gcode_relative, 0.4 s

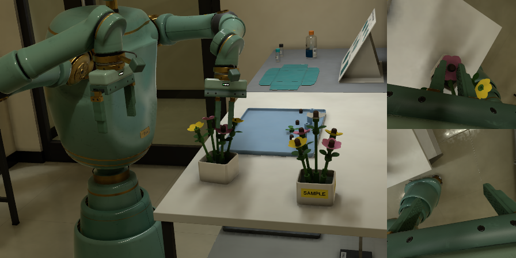R 361 -441 1083, 0 0 -100, 0 -100 0, 110. L 496 -145 980, 0 -26 -97, -92 -38 10, 20. Base. Camera 1047 -1427 1457, -42 84 -33, 90 42 -8

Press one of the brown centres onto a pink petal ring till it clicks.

T2 G91 G1 X1.3 Y-1.1 Z4.9 A0.0 B0.0 C0.0 S27.2
